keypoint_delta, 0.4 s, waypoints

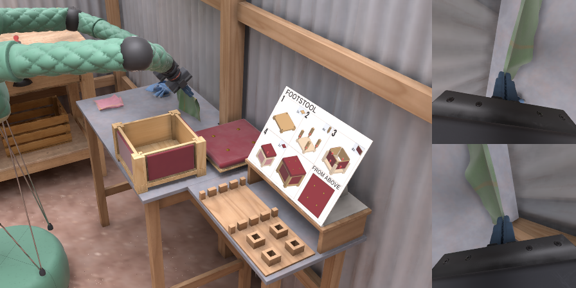R -113 975 1990, 50 82 28, 72 -57 40, 2. L -180 974 2110, 51 82 28, -72 58 -39, 2. Base. Camera 1103, 0 53 85, 100 -1 0

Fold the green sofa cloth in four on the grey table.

R478519487504498503498503499 L479520488503497502496503499 B500500500
